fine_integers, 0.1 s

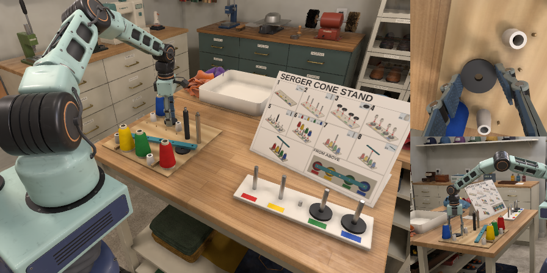R 606 255 30, 0 0 -100, -86 -51 0, 57. Base. Camera -137 -479 597, 67 50 -54, 58 -81 -3
60639,25473,3048,27255,-15589,28,5656,0,0,0

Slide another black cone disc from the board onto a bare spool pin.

60872,24666,6224,27262,-15606,60,4255,0,-11,-1
